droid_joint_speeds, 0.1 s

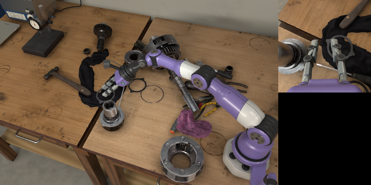R joints 23 66 42 -41 29 163, 570 -75 93, 67 34 -66, 47 -88 2, 26. Camera 183 467 860, 26 -58 -77, -94 -35 -5

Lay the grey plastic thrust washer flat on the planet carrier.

[-0.03, 0.37, -0.43, 0.00, 0.04, 0.06, 0.69]
